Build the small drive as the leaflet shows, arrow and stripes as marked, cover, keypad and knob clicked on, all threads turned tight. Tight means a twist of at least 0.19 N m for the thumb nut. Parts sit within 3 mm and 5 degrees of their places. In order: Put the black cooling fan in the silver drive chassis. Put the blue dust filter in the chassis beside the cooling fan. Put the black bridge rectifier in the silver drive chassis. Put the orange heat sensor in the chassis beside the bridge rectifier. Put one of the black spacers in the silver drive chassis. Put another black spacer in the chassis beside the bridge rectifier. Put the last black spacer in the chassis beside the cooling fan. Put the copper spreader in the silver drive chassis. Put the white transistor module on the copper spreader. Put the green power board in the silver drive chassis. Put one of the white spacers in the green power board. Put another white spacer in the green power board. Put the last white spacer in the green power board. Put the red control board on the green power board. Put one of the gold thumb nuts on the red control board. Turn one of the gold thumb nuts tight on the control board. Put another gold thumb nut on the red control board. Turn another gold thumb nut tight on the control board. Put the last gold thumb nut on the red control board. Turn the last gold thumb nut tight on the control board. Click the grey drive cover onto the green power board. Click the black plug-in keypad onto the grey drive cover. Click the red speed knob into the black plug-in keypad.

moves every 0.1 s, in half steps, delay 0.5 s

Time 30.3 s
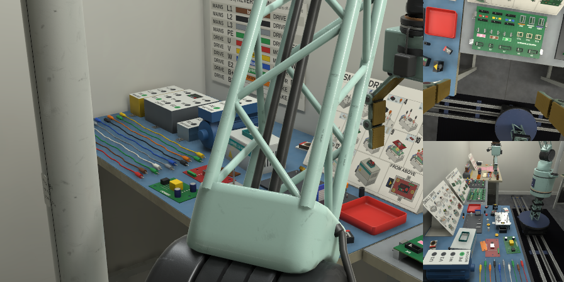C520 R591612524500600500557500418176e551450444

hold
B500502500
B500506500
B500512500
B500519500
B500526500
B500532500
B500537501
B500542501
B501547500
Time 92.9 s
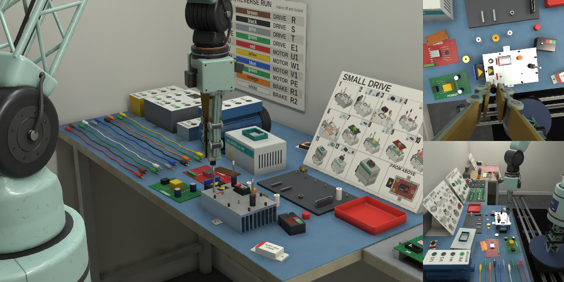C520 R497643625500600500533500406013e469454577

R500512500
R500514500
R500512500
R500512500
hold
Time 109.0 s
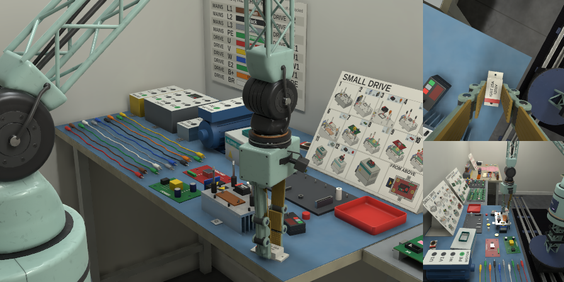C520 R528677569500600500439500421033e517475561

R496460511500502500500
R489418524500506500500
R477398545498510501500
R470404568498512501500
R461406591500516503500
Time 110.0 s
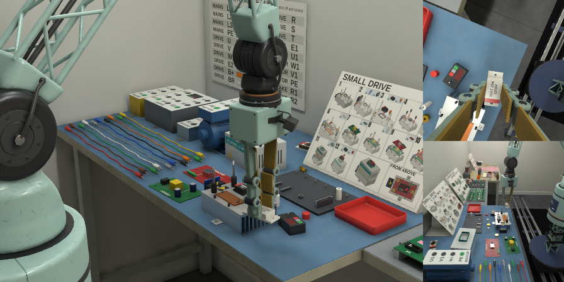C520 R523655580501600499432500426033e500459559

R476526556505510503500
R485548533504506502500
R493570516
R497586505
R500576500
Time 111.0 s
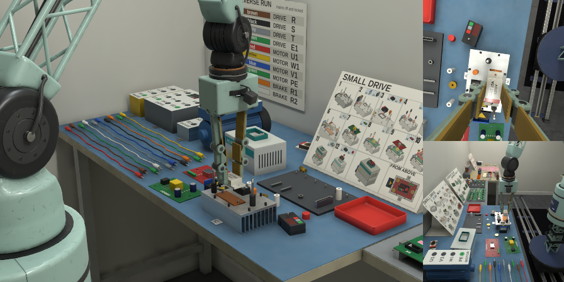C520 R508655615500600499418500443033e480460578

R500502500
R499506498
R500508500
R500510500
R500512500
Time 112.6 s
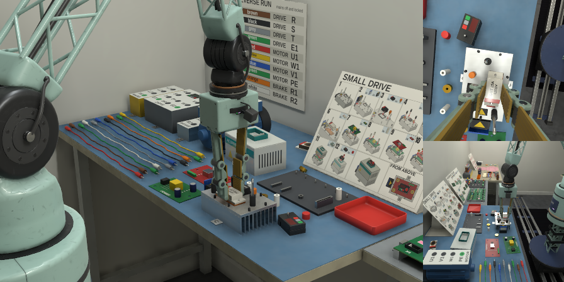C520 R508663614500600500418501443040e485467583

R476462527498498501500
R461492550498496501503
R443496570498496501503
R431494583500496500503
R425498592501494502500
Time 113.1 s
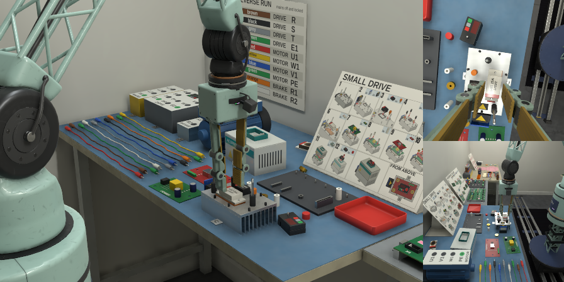C520 R507653616501600501418501443040e480460578

R422502595501494502500
R422506595501494502500
R427530588503494503500
R437564575
R454580558504496502500
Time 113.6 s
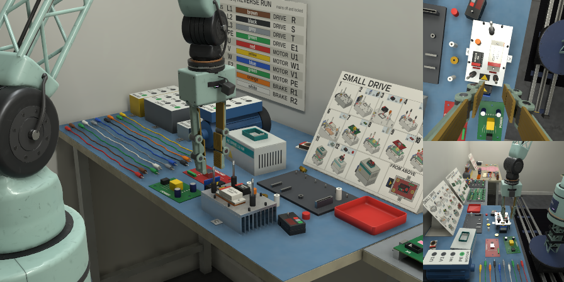C520 R493651632501600499420500441043e470460585

R469566535
R484536518
R495516507
hold
hold
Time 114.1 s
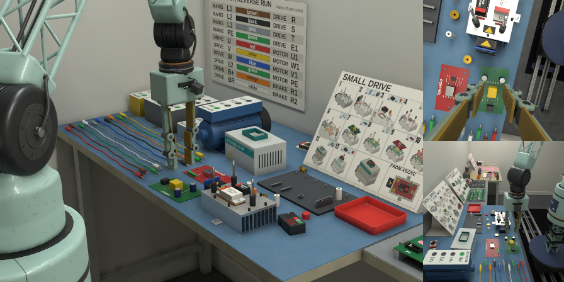C520 R474661655501600498422499437043e456470602

hold
hold
hold
R502500499
hold
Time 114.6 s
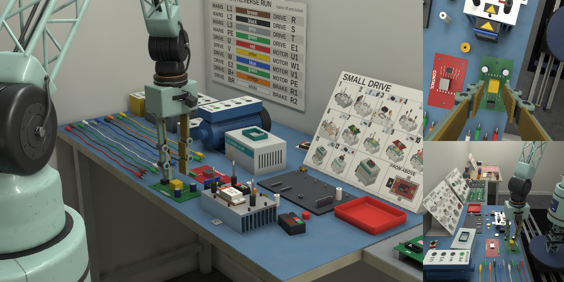C520 R471668658500600500423500436043e455477609

hold
hold
R500514500
R498528501
R498538501
R500536500
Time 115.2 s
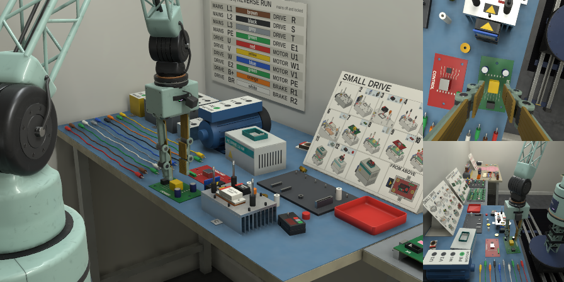C520 R471668658500600500423500436043e455477609

R502526499
R500512500
R500502500
R500500500
R500500500500500500476
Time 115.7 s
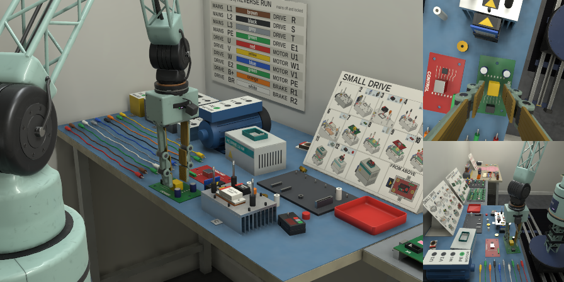C520 R471675658500600500423500436043e456482613

hold
R500500500
hold
hold
hold
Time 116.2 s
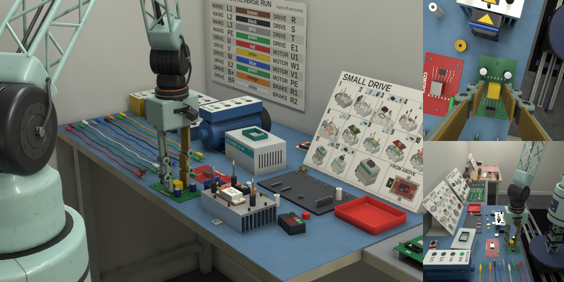C520 R471676658500600500423500436042e456484613

R500500500500500500492
hold
hold
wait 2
R500460500
R502420499
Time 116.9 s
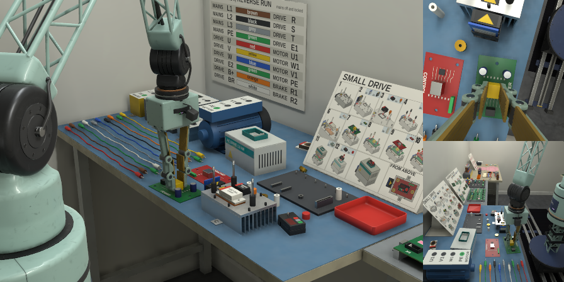C520 R471676658500600500423500436025e456484613

R508398491500502500500
R517404483
R532404466
R546404452498502501500
R565426437498504501500
R574450426497506503500
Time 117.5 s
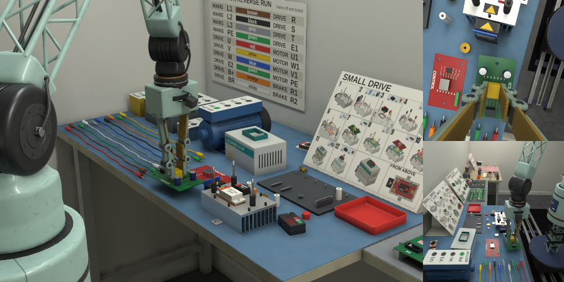C520 R471665658501600501423501436025e455477609

R580476421497506500500
R579494420496506498500
R579504420496506498500
R578506421
R568506429497504497500
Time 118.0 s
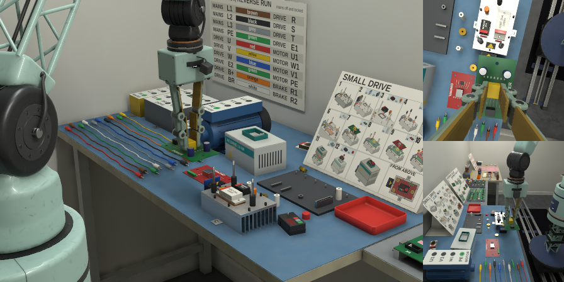C520 R486641644499600502421500439025e460456585

R556510442497504497500
R538518461
R524524478496502498500
R510518490
hold
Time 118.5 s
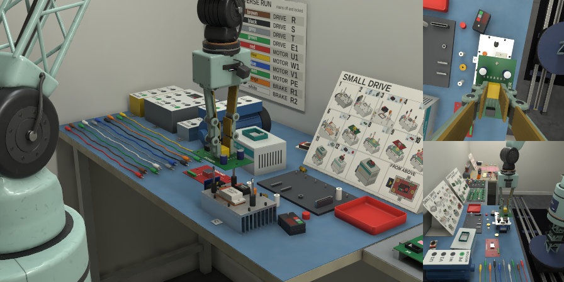C520 R505640624498600501419499442025e472454575

hold
hold
R500502500
R501506502
R501508502
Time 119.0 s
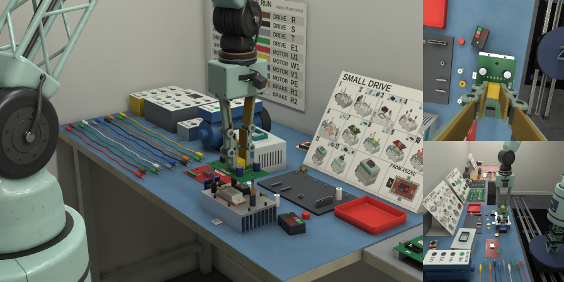C520 R513644617499600500417499444025e480456572

R500510500
R500512500502500499500
R500512500
R500512500
R500510500
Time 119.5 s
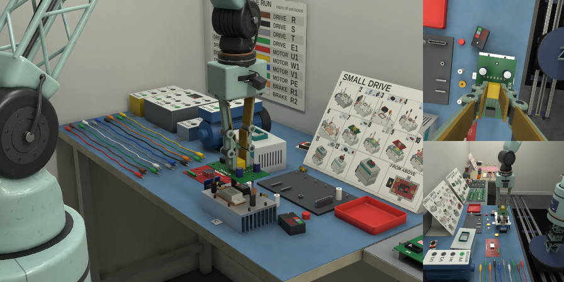C520 R513645617500600500418499443025e480456573

R500506500
hold
hold
R500512500
R500526500
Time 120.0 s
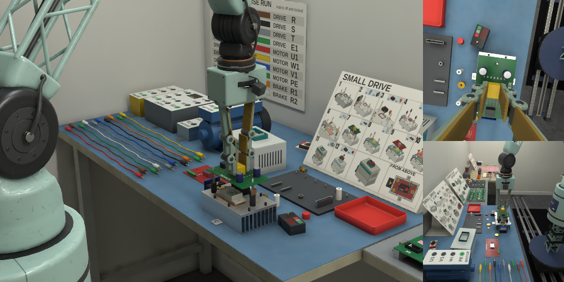C520 R513649617500600500418500443025e481458575

R501532502
R500528500
R500520500
R500512500
R500504500
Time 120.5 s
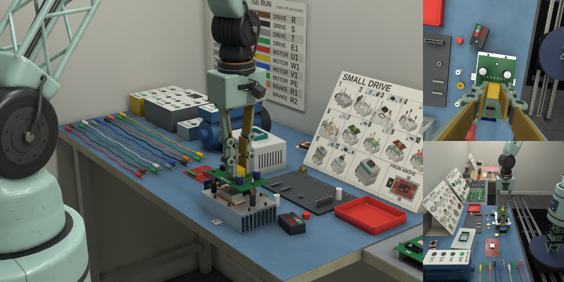C520 R513651617500600500418500443025e482459576

hold
hold
R500502500500500500510
R500502500500500500507
hold
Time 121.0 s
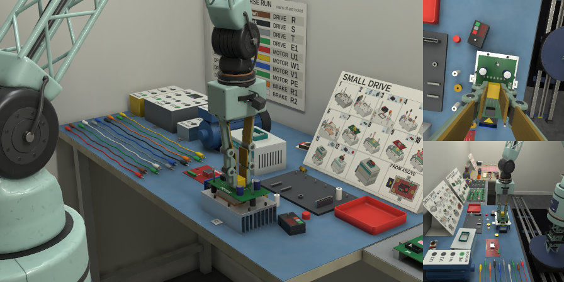C520 R513657617500600500418500443025e484464580

hold
R500478500
R504438502
R518428509
R541456521
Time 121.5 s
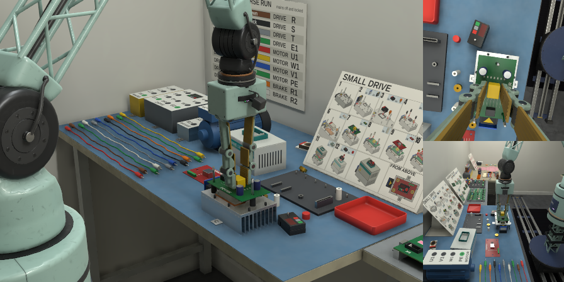C520 R513657617500600500417500443035e484464580

R566502536
R586536546
R589564546
R576586539
R551584525
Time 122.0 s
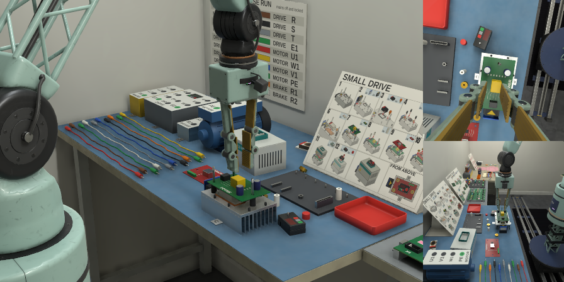C520 R515646618501600500418501443032e481458574

R527566514
R509538505
hold
R500504500
hold
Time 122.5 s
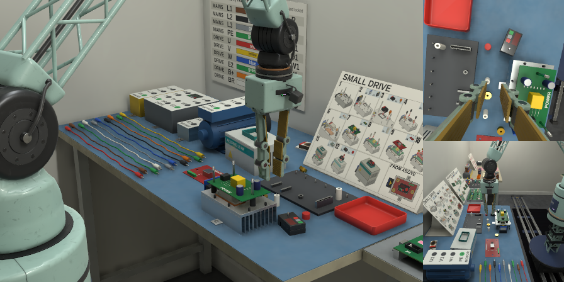C520 R537662630498600498417497444032e498477584

hold
hold
R500512500
R500526500
R501536502
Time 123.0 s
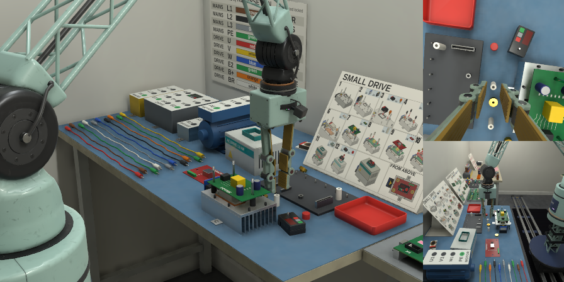C520 R538667631500600500418500443032e500480586

R500536500
R500526500
R500512500
hold
R500502500500500500476
